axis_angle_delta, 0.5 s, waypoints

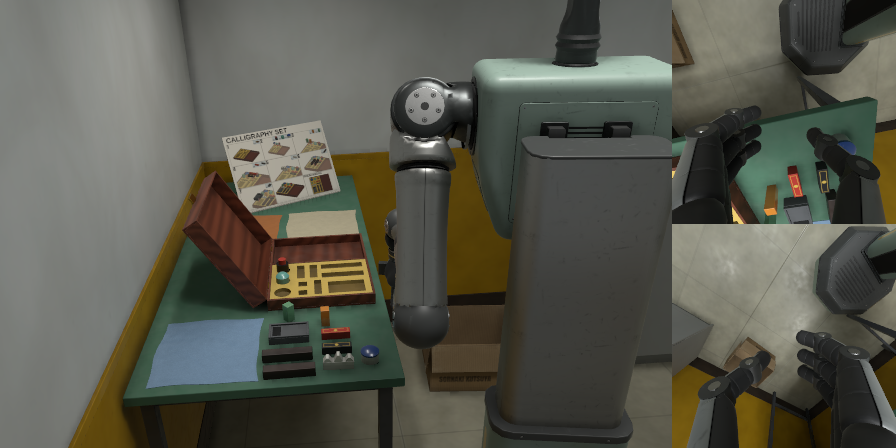R 470 -248 157, 0 1 -100, -77 64 0, 30, tips 0 -25 145, 23 23 147, 0 23 146, -23 23 146. L 267 266 74, 0 0 -100, -99 15 0, 52, tips 0 36 145, 23 -34 147, 0 -34 147, -23 -34 147. Base. Camera -900 279 858, 90 11 -42, 10 -99 -4

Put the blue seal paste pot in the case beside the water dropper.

right position: 0.0 0.1 0.0; rotation: -0.95 0.26 0.19 0.1; gripper: 3.0; thumb: 0.0 0.0 0.0; index: 0.0 0.0 -0.1; middle: 0.0 0.0 0.0; ring: 0.0 -0.1 -0.1
left position: 0.0 0.1 0.0; rotation: -0.99 -0.03 -0.16 0.1; gripper: 5.3; thumb: 0.0 0.0 0.0; index: 0.0 0.0 0.0; middle: 0.0 0.0 0.0; ring: 0.0 0.0 0.0
base: 0.0 0.0 12.6
